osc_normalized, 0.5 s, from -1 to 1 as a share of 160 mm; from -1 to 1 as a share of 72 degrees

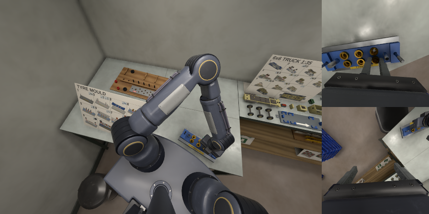R 331 -431 1157, 1 0 -100, 29 96 0, 110. L 279 -104 826, 0 1 -100, -23 -97 -1, 22. Base. Head 35 61. Camera 26 35 1577, 39 27 -88, 57 -82 0

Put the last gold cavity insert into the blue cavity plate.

[0.000, 0.000, 0.000, 0.000, 0.000, 0.000, -1.00, 0.002, 0.001, 0.000, 0.000, 0.000, 0.000, 0.32, 0.000, 0.000, 0.000, 0.000, 0.000]
